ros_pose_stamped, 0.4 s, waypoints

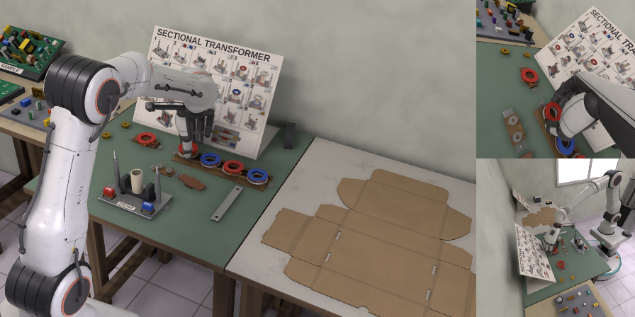R 696 16 38, 2 0 -100, 90 44 2, 48, tips 22 31 176, 30 101 178, 5 101 178, -17 95 172, -39 98 155. Base. Camera -444 -493 899, 77 24 -58, 33 -94 5
pose: {position: {x: 0.6957, y: 0.0162, z: 0.0385}, orientation: {x: 0.529, y: 0.849, z: 0.006, w: 0.007}}
gripper: {position: 0.0481}
thumb: {thumb_x: 0.0217, thumb_y: 0.0313, thumb_z: 0.1759}
index: {index_x: 0.0301, index_y: 0.1006, index_z: 0.1779}
middle: {middle_x: 0.0053, middle_y: 0.1010, middle_z: 0.1776}
ring: {ring_x: -0.0174, ring_y: 0.0948, ring_z: 0.1723}
little: {little_x: -0.0387, little_y: 0.0980, little_z: 0.1551}
base: {forward: 0.0000, left: 0.0000, turn_left: 0.000}

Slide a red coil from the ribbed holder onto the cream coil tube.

pose: {position: {x: 0.6602, y: 0.0234, z: 0.0903}, orientation: {x: 0.567, y: 0.823, z: 0.007, w: 0.005}}
gripper: {position: 0.0332}
thumb: {thumb_x: 0.0225, thumb_y: 0.0417, thumb_z: 0.1740}
index: {index_x: 0.0298, index_y: 0.0933, index_z: 0.1767}
middle: {middle_x: 0.0055, middle_y: 0.0970, middle_z: 0.1766}
ring: {ring_x: -0.0174, ring_y: 0.0947, ring_z: 0.1724}
little: {little_x: -0.0386, little_y: 0.0979, little_z: 0.1552}
